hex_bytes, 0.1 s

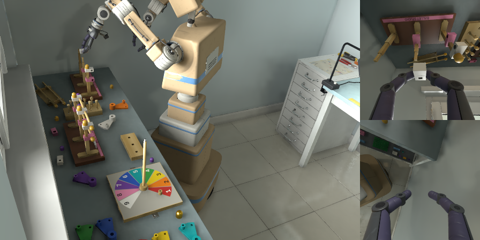R -197 869 1968, -33 93 16, -61 -34 72, 35, tips 0 -27 146, 0 25 146. L -464 798 1711, -48 86 -17, 40 3 -92, 17, tips 0 17 144, 0 -16 145. Base. Camera 1051, 5 58 81, 100 -9 0

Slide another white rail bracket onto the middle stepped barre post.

7FB802800800800800B868008008008008008008377D483A7DB7DC7FCFBD800800800800800800800800800
